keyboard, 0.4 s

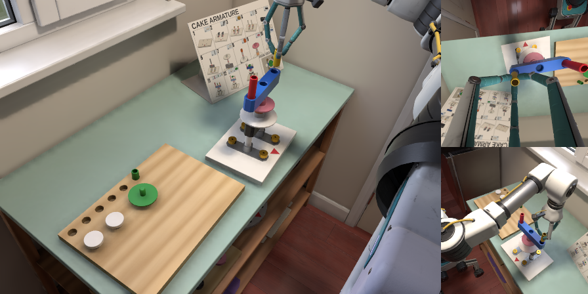R 202 509 947, 0 100 0, -94 0 -33, 15, tips 0 -13 198, 13 7 199, -13 7 199. Base. Camera 830, 5 69 73, 100 -7 0

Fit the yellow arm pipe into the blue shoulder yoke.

> f2 x14
